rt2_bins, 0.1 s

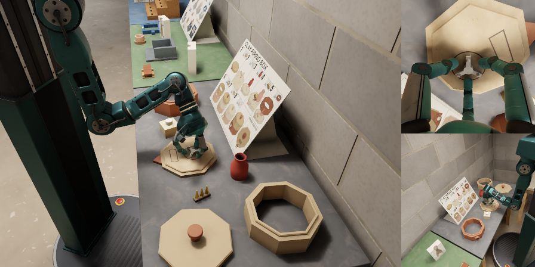R 375 108 33, 0 0 -100, -86 51 0, 41, tips 0 -29 152, 25 15 151, -25 14 151. Base. Camera 668 -616 725, -27 74 -62, 94 34 -1

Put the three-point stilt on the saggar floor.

0 128 128 128 128 128 128 170 128 128 128 128 128 128 128 128 128 128 128 128
